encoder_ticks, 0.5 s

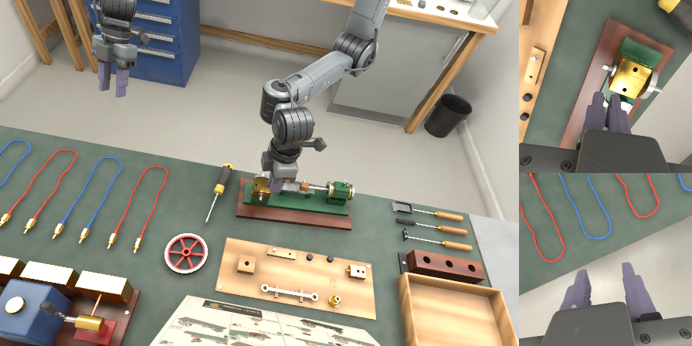R joints -25 11 9 124 -44 -69 45, 357 -280 201, 42 0 -91, 0 -100 0, 40. L joints 0 5 -23 95 65 -95 -100, 390 209 129, 1 0 -100, -85 -52 -1, 8. Torso joints 785. Base. Camera 858 271 768, -60 -14 -79, -38 91 13
1762,2174,2155,3458,1546,1263,2555,40,2046,2106,1792,3124,2782,968,905,8,785,0,0,2048

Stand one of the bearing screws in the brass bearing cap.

1762,2174,2155,3459,1547,1263,2555,40,2024,2092,1763,3124,2828,993,980,0,785,0,0,2048
